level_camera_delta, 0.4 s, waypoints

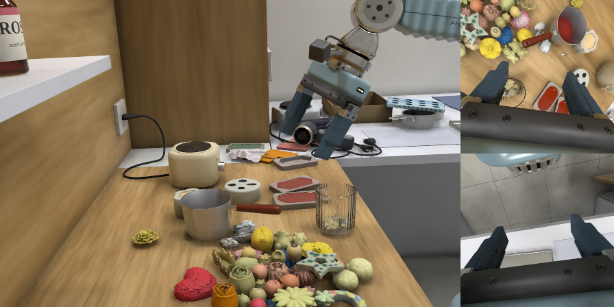R 674 161 993, 0 100 0, -100 0 1, 94. L 113 211 719, -48 87 -4, -51 -25 82, 81. Camera 384, -2 30 95, 100 5 0

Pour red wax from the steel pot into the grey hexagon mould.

R500500500500500500500 L476514492490533516497
